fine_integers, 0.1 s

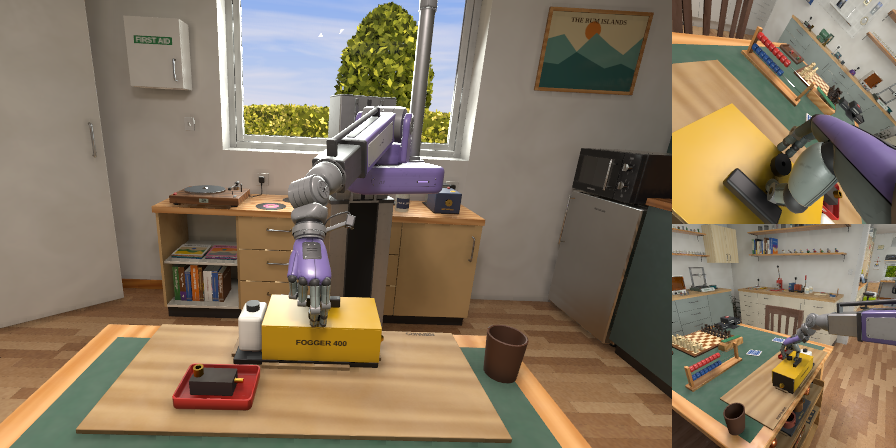R 600 -356 413, -2 -1 -100, 99 -15 -1, 41, tips 15 20 122, 24 76 123, 6 76 123, -8 32 78, -18 32 70. Base. Camera 1175 -511 758, -92 29 -28, 29 96 5
59972,-35616,41337,-23824,-20397,250,4145,1503,1973,12160,2376,7628,12287,598,7608,12301,-842,3151,7834,-1822,3230,7035,0,0,0

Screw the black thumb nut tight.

60050,-35775,41470,-18188,-25565,133,4296,1481,1796,12176,2378,7709,12246,595,7655,12279,-824,3154,7782,-1797,3229,7012,-14,4,-4
